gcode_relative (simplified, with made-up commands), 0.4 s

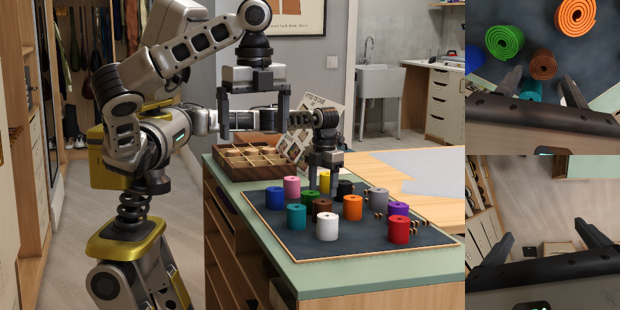R 378 -413 390, 0 0 -100, 81 59 0, 110. L 496 132 108, -1 0 -100, 73 -69 -1, 70. Base. Camera 532 -1431 602, -18 95 -24, 98 19 -1

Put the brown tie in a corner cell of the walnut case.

T2 G91 G1 X1.8 Y-2.2 Z-0.5
